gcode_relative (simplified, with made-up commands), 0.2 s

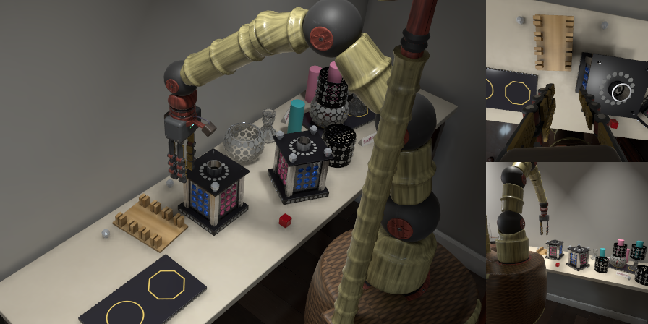R 535 282 1001, 0 -1 -100, 47 -88 1, 41. Base. Camera -546 820 2056, 63 -42 -65, -52 -85 5

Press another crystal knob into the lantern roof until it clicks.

G91 G1 X16.7 Y43.6 Z2.1 A0.1 B0.1 C7.0 S42.9
